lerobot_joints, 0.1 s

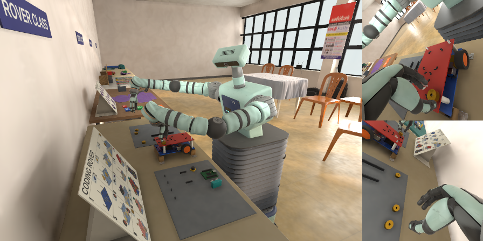R joints 90 64 -55 40 145 -99 -34, 672 -388 161, 0 0 -100, 50 87 0, 34, tips 12 16 105, 20 62 106, 6 63 105. L joints 92 35 -50 60 149 -119 -38, 582 57 127, 1 0 -100, 57 82 0, 34, tips 13 -16 105, 20 -62 105, 5 -63 105. Torso joints 136. Base. Camera 793 930 560, -31 -88 -35, -94 34 -1
{"right_j1.pos": 90.2, "right_j2.pos": 64.3, "right_j3.pos": -54.6, "right_j4.pos": 40.0, "right_j5.pos": 145.2, "right_j6.pos": -99.3, "right_j7.pos": -34.0, "right_grip.pos": 42, "right_thumb_x.pos": 12.3, "right_thumb_y.pos": 16.0, "right_thumb_z.pos": 104.7, "right_index_x.pos": 20.1, "right_index_y.pos": 62.4, "right_index_z.pos": 105.5, "right_middle_x.pos": 5.6, "right_middle_y.pos": 62.6, "right_middle_z.pos": 105.2, "left_j1.pos": 91.7, "left_j2.pos": 34.6, "left_j3.pos": -49.5, "left_j4.pos": 60.4, "left_j5.pos": 149.3, "left_j6.pos": -118.8, "left_j7.pos": -37.7, "left_grip.pos": 42, "left_thumb_x.pos": 12.8, "left_thumb_y.pos": -16.0, "left_thumb_z.pos": 104.6, "left_index_x.pos": 19.7, "left_index_y.pos": -62.2, "left_index_z.pos": 105.4, "left_middle_x.pos": 5.3, "left_middle_y.pos": -62.9, "left_middle_z.pos": 105.0, "t1.pos": 136.5, "forward.pos": 0.0, "left.pos": 0.0, "turn_left.pos": 0.0}

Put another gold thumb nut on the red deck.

{"right_j1.pos": 86.6, "right_j2.pos": 63.9, "right_j3.pos": -53.7, "right_j4.pos": 41.2, "right_j5.pos": 143.5, "right_j6.pos": -95.6, "right_j7.pos": -36.3, "right_grip.pos": 44, "right_thumb_x.pos": 12.4, "right_thumb_y.pos": 15.8, "right_thumb_z.pos": 104.7, "right_index_x.pos": 20.1, "right_index_y.pos": 63.6, "right_index_z.pos": 105.5, "right_middle_x.pos": 5.6, "right_middle_y.pos": 63.7, "right_middle_z.pos": 105.1, "left_j1.pos": 91.7, "left_j2.pos": 34.6, "left_j3.pos": -49.5, "left_j4.pos": 60.3, "left_j5.pos": 149.3, "left_j6.pos": -118.8, "left_j7.pos": -37.7, "left_grip.pos": 43, "left_thumb_x.pos": 12.6, "left_thumb_y.pos": -15.7, "left_thumb_z.pos": 104.8, "left_index_x.pos": 19.7, "left_index_y.pos": -61.6, "left_index_z.pos": 105.4, "left_middle_x.pos": 5.2, "left_middle_y.pos": -62.3, "left_middle_z.pos": 105.0, "t1.pos": 136.4, "forward.pos": 0.0, "left.pos": -0.1, "turn_left.pos": 0.0}
